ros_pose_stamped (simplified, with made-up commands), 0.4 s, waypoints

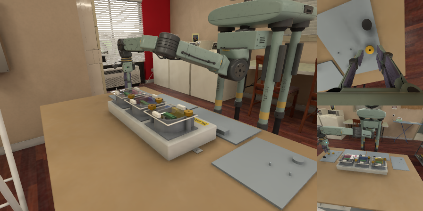R 557 -489 47, 0 0 -100, -35 -94 0, 36. Base. Camera 1073 500 309, -56 -75 -34, -79 61 -3
pose: {position: {x: 0.5573, y: -0.4888, z: 0.0471}, orientation: {x: 0.984, y: -0.177, z: -0.001, w: 0.000}}
gripper: {position: 0.0358}
base: {forward: 0.0000, left: 0.0000, turn_left: 0.000}

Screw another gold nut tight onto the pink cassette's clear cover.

pose: {position: {x: 0.5596, y: -0.4882, z: 0.0229}, orientation: {x: 0.984, y: -0.178, z: 0.000, w: 0.000}}
